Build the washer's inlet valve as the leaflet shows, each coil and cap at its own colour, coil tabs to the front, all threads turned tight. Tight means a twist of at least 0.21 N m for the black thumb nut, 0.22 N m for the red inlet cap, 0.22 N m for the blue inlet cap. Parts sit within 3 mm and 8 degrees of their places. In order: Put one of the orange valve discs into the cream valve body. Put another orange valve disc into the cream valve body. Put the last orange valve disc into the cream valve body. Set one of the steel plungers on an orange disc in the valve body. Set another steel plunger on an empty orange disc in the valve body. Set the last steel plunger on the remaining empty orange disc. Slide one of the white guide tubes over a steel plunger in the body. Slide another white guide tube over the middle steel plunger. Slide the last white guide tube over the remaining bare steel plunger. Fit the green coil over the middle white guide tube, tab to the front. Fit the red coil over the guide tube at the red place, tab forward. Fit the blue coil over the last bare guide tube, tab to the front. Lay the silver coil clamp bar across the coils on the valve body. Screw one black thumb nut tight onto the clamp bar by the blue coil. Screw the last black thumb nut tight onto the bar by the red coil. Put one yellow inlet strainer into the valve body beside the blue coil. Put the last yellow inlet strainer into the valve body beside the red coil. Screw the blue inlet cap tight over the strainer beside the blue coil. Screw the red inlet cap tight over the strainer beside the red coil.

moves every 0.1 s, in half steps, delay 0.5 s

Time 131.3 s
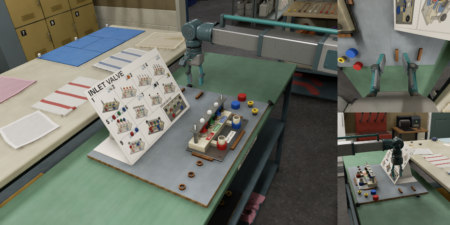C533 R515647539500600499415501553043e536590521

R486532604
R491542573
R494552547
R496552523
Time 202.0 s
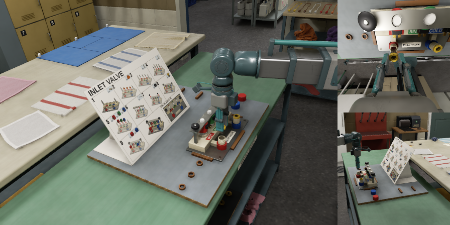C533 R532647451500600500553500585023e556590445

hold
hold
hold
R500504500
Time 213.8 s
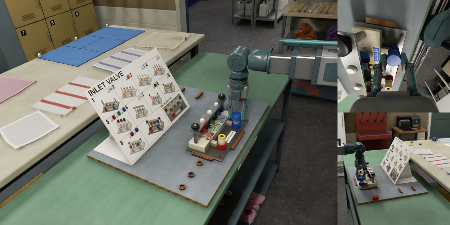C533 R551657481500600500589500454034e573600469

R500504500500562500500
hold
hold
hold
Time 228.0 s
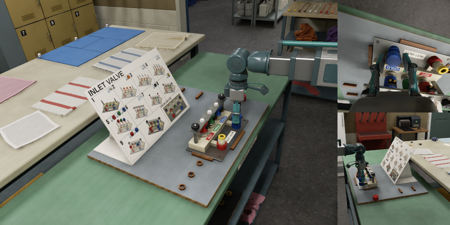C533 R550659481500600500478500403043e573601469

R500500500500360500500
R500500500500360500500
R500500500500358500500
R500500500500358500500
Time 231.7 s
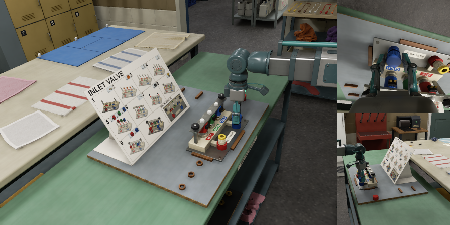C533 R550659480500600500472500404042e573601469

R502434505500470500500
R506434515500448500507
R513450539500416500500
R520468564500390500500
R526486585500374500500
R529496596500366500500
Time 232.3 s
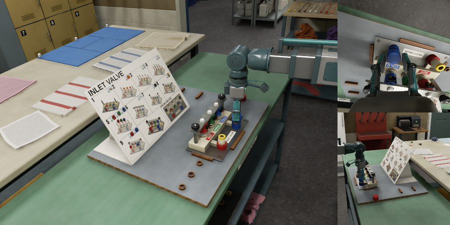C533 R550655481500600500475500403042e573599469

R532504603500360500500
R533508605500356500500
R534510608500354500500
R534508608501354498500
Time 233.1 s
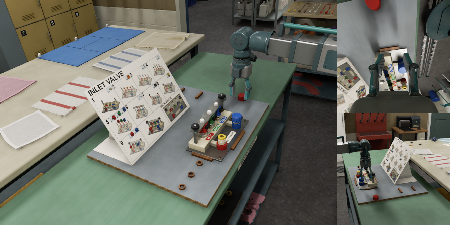C533 R558647504500600500584500446049e578591487

R521530569500422500500
R515544547500454500500
R509548525501478498500
R504544514
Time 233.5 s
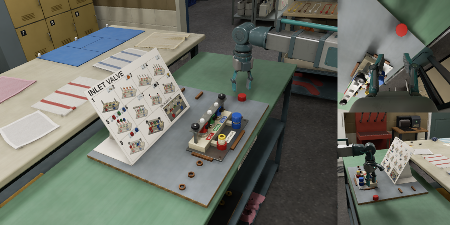C533 R563649521500600500597500523049e581592502

R502530505
hold
hold
hold
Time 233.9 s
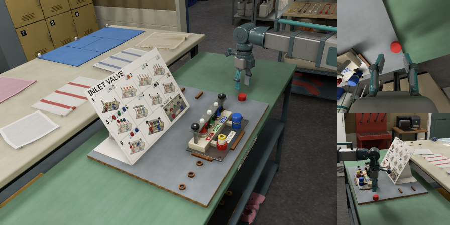C533 R567654532500600499579501561049e584596514

hold
R500524500
R500544500
R500554500
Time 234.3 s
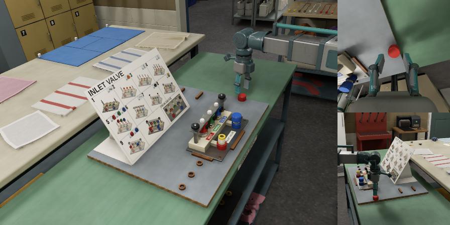C533 R567658533500600500578500563049e584601515

R500544500
R500530500
R503518499500500500475
R500510500
R500506500
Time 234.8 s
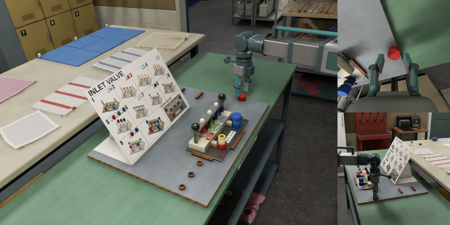C533 R567663533500600500578500563049e584603515

hold
hold
hold
hold
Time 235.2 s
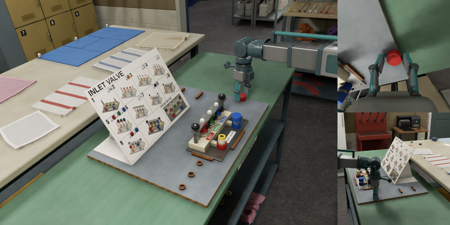C533 R567668533501600500578500563049e584608515

hold
R501474498500498500500
R498446495500490500500
R492416477500466500500
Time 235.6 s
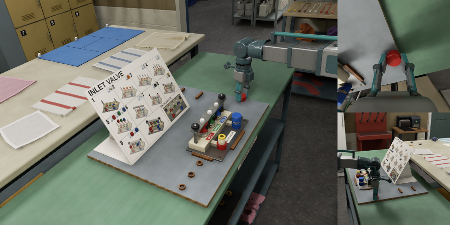C533 R567668533500600500578500563034e584609515

R483402456500438500500
R472404432500402500500
R462410412500376500500
R457418401500360500500
R455422395499354502500
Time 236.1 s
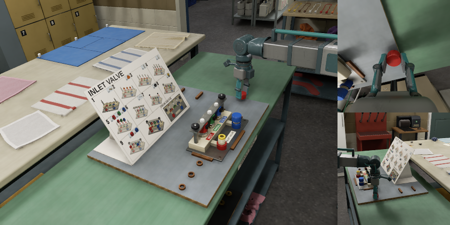C533 R567663533500600500576500565034e584606515

R455426395497354501500
R456430393498352499500
R454440390498352499500
R453454387500352500500
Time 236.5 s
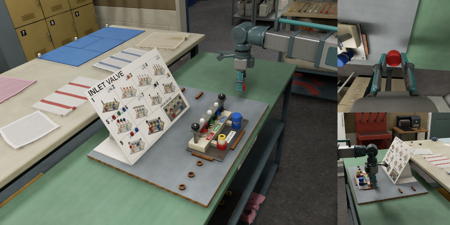C533 R562648522500600500531499595034e581593507

R451476383499352502500
R450496380499352502500
R447512377498352499500
R448520375498352499500
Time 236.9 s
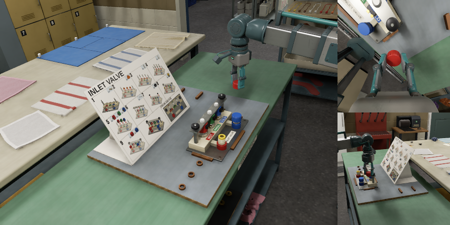C533 R555636505500600500452500588034e576583492

R448522375498352499500
R449522378499354502500
R452524384499364502500
R455530395499380502500
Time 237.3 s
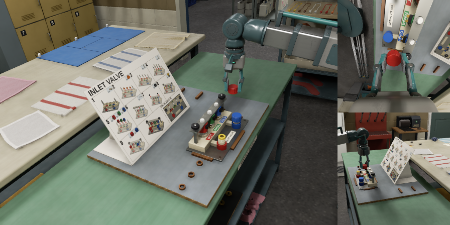C533 R547632486500600501403500523034e569578476

R464544416498408499500
R473558437498434499500
R484564463
R492564482499482502500
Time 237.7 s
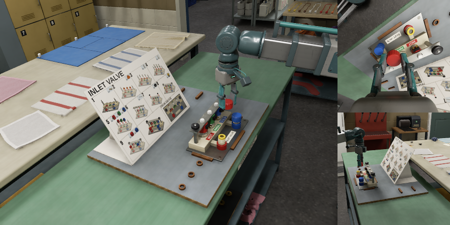C533 R538635466500600500417501444034e562581459

R498552495
R501538498
R500522500
hold
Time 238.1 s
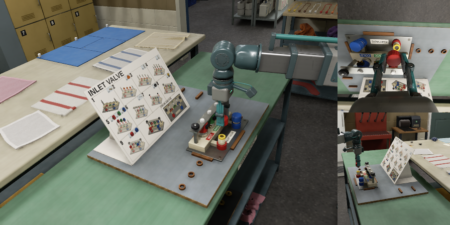C533 R532643452501600500456501410034e557586447

hold
hold
R502500501
R502504501
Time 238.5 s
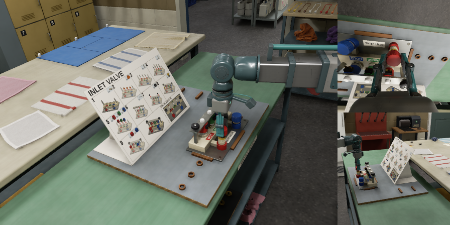C533 R532651451500600500460500408034e556594445

R502512501
R500522500
R500528500
R500528500
R500520500
hold
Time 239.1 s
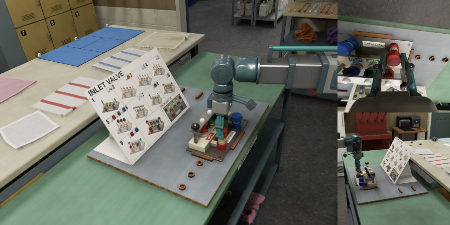C533 R532652451500600500460500408034e556595445

hold
hold
R500502500500516500500
R500502500500536500500
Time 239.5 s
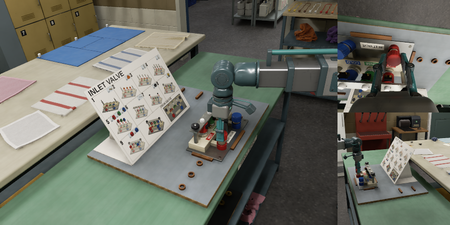C533 R532656451500600500460500408034e556598445

R500502500500576500500
R500502500500614500500
R500502500500642500500
R500502500500654500500
R498502499500658500500
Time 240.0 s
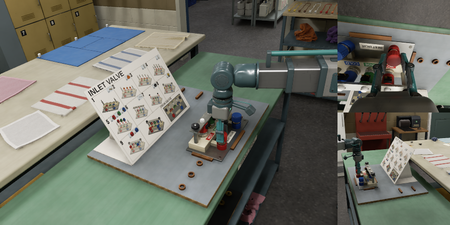C533 R532657451500600500459500409034e556599445

R498502499500658500500
R498502499500658500500
R498502499500658500500
R498502499500660500500
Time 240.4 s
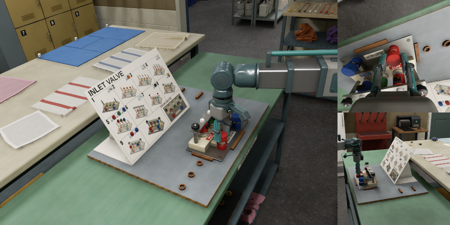C533 R532657451500600500418500442034e556599445

R500502500500660500500
R500502500500660500500
R500502500500658500500
R500502500500658500500
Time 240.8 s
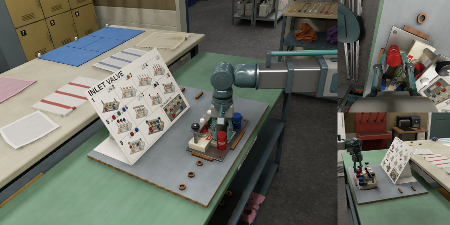C533 R532657451500600500401500516034e556600445

R499502502500658500500
R499504502500658500500
R499504502500660500500
R500504500500660500500
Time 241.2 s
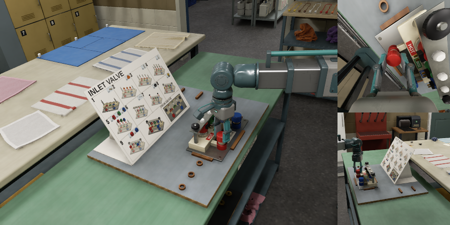C533 R532657451500600500450500587034e556600445

R500504500500660500500
R500504500500658500500
R500504500500658500500
R500504500500658500500
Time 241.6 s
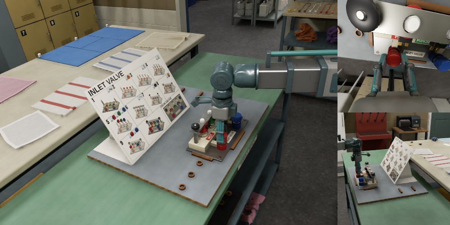C533 R532657451500600500546500589034e556600445

R500504500500658500500
R500504500500658500500
R500504500500660500500
R500504500500660500500
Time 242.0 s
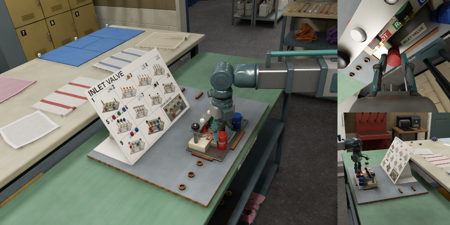C533 R532657451500600500598500520034e556600445

R500504500500652500500
R500504500500610500500
hold
hold
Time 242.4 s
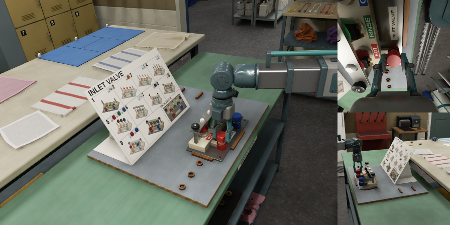C533 R532657451500600500578500437034e556600445

hold
hold
hold
R500504500500500500510
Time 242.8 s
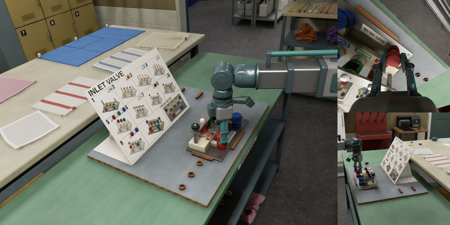C533 R532657451500600500506500400034e556600445

R500502500500492500508
R500502500500450500500
R500500500500402500500
R500498500500364500500
R500500500500348500500
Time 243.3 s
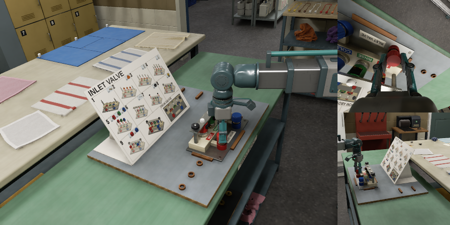C533 R532657451500600500496500400034e556600445

R500500500500344500500
R500500500500342500500
R500500500500342500500
R500500500500342500500
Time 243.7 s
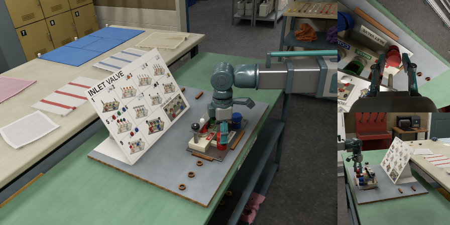C533 R532658451500600500517500401042e556600445

R500500500500342500500
R500500500500340500500
R500500500500340500500
R500500500500340500500
